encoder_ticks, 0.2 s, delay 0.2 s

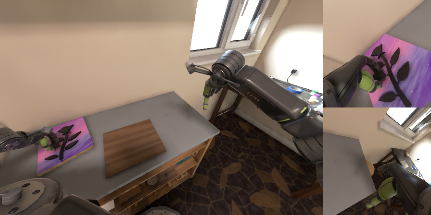R joints 88 16 -65 87 -128 98 -120, 567 -30 246, 0 0 -100, 100 0 0, 96, tips 15 -12 123, 21 106 124, 4 106 125, -13 107 122, -28 104 102. L joints 57 123 -95 107 60 -24 58, 207 660 41, 0 0 -100, -70 -72 0, 28, tips 15 -25 124, 24 -68 125, 6 -68 125, -10 -43 55, -22 -42 51. Torso joints 368. Base. Camera 102 31 547, 73 25 -64, 33 -94 0
3049,2234,1307,3037,591,3159,678,96,15,-12,123,21,106,124,4,106,125,-13,107,122,-28,104,102,2697,3451,962,3270,2726,1771,2709,28,15,-25,124,24,-68,125,6,-68,125,-10,-43,55,-22,-42,51,368,0,0,2048

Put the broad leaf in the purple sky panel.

3049,2234,1307,3036,591,3159,677,96,15,-12,123,21,106,124,4,106,125,-13,107,122,-28,104,102,2712,3441,939,3265,2698,1774,2730,13,17,-37,121,23,-60,123,6,-63,123,-10,-44,55,-21,-42,51,368,0,0,2048
